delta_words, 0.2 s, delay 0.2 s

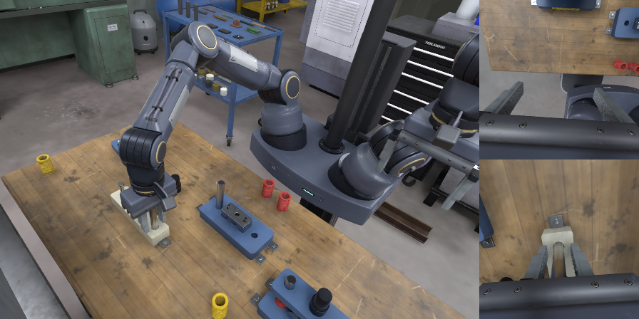R -150 588 443, 0 100 -1, -71 0 -70, 36. L 346 346 380, 0 100 0, -70 0 71, 110. Base. Camera 636, 6 64 76, 100 -9 0

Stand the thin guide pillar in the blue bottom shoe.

R tipaway 0 close 36 L right 0 tipaway 0 B500500500
